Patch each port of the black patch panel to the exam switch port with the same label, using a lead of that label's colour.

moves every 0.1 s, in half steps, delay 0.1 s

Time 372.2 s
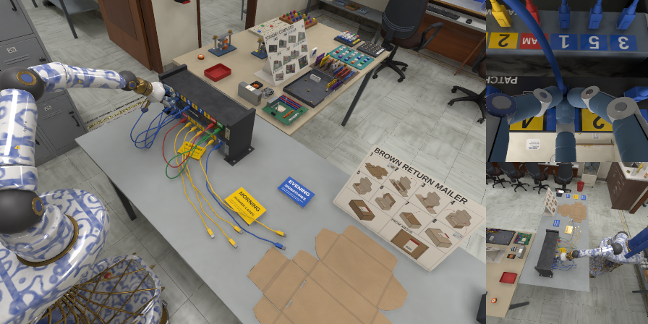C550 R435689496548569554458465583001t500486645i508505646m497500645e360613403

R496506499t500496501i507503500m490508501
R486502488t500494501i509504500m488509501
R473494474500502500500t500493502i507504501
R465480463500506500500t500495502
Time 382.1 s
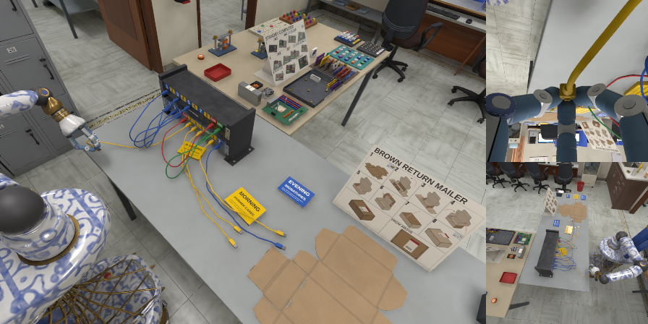C550 R367703432560576477566468567005t500487644i512507645m496502645e304636372

R567448582499442496500t501515491m512492491
R577450583501442496500e524462519
R583454586501442496500
R587458587501444494500
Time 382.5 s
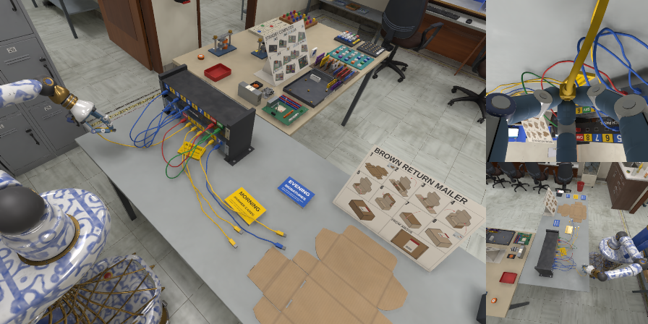C550 R380693450566575502533468589005t500487644i512507645m496502645e308629375

R587462587503444494500
R585464586503446494500
R587464587503446494500t501515492m511493492
R587468587503446494500
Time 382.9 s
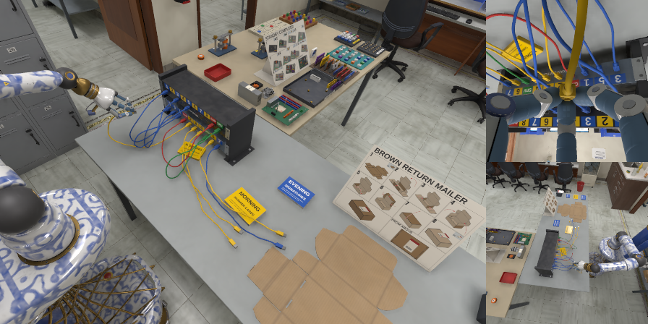C550 R398685470562573528495467594005t500487644i512507645m496502645e321617384

R580480580503454496500t501516491i483484487e607448541
R574492575503464496500
R563512567504476499500
R555530556504486499500
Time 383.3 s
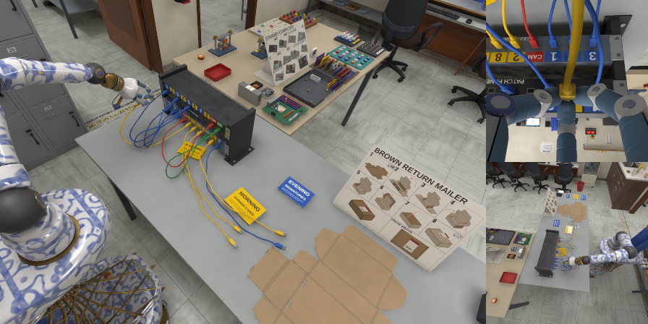C550 R415681487552571547464468588005t500487644i512507645m496502645e342607393

R544532546t501516492i483483487m510493493
R533524537t501516492
R525516524t501515492
R516506512t501516491
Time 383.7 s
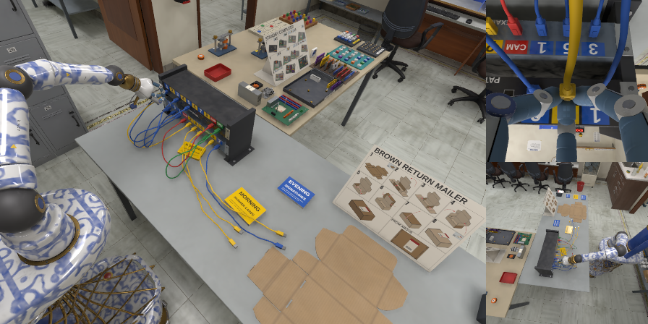C550 R424687498549570551459467585005t500487645i512507645m496502645e354612401

R505500507t501511494i489486491m503497498
Rt501511494
R500500500t501512493
Rt501513493
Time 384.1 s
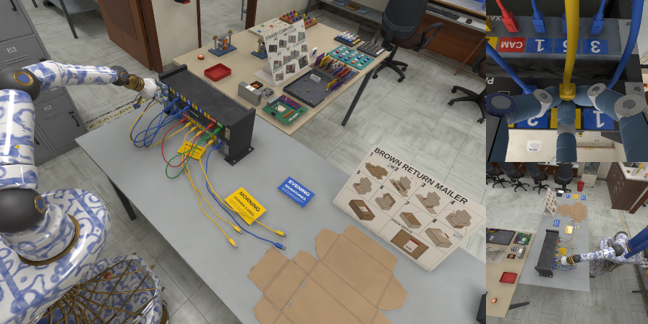C550 R426688500549570552459466585005t500486645i512507645m496502645e356614402

R502500500
R505502505502500500500
R511502510504500499500
R514504514506498497500
R518504515506498497500
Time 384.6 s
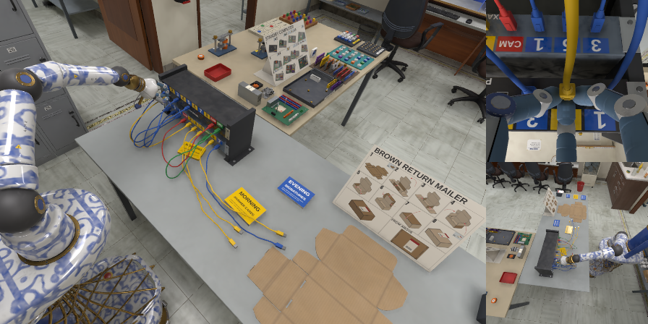C550 R427689501549569553459465584005t500486645i512507645m496502645e357615403

R516502514
R510500514
R509500509
R509502507t501514492i487485489m505497497
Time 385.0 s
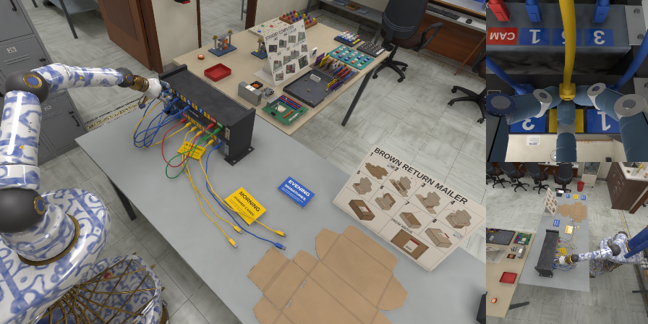C550 R430689504550567555458464583005t500486645i512507645m496501645e360617404

Rt501516492i485484488m507495496
R505502505t501517490i482483486m508494494
Rt501516491
R503502505t501516491m507495495
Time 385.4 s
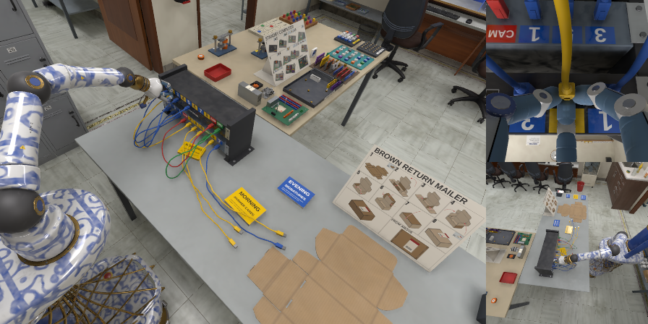C550 R431689505550567555458464583005t500486645i513507645m497501645e361618405

Rt501512494i486489491m505496497
R502502500t500504498i495495497m502499499
R498502498t500499500i501500500m499500500
R498502498t500499500i501500500m499501500
R497502495t500498500i502500500m498501500
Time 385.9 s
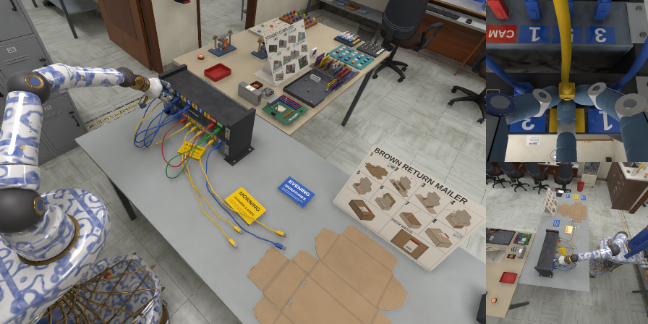C550 R431689504550567555458464583007t500485645i513507646m496501645e361617405

R489502488i502500500
R484502482m499500499
R482500481t500499499
R486502486
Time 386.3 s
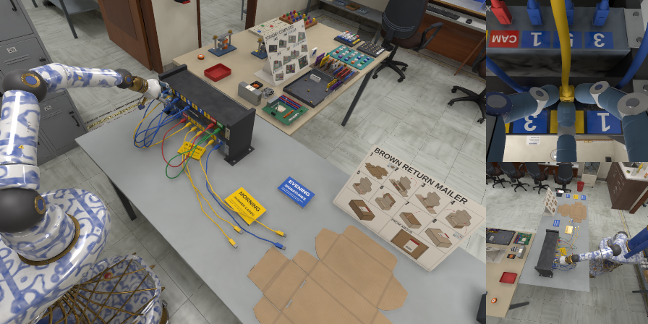C550 R429689502550567555457463583012t500483645i515508646m493503646e359615403

Rt500501500i499500500
R498500498t500502500i498499499
Rt500503500
hold
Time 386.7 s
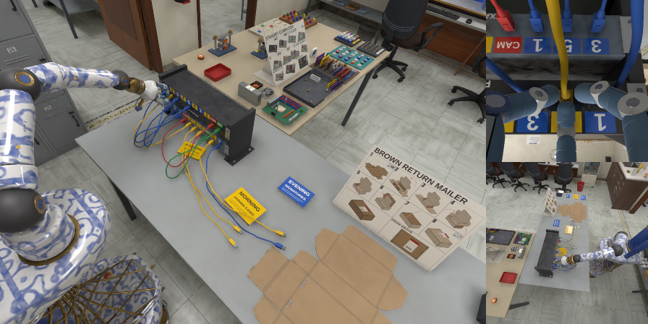C550 R427690500550567555457464583011t500484644i515508646m493503645e357614402

Rt500498502i500501501m498502501
Rt500500502i498500501
hold
Rt500503501i497498501
Rt500504501i496498501m499501501
Rt500504500i496498500
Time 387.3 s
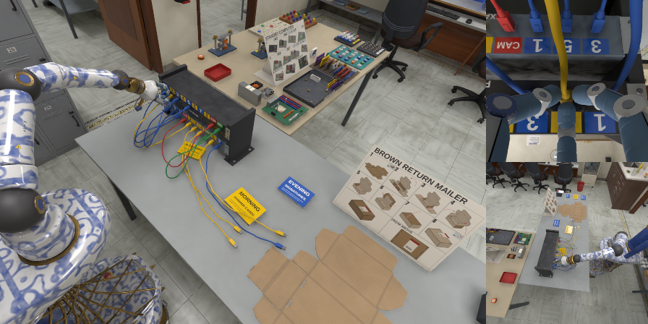C550 R427690500550567555457464583009t500486646i512507647m491505646e357614402

Rt500503500i495497500
Rt500500499i495497499
Rt500511494i486492491m513492492
Rt500523487i473484479m526485480
Rt500525485i472483476m527484478
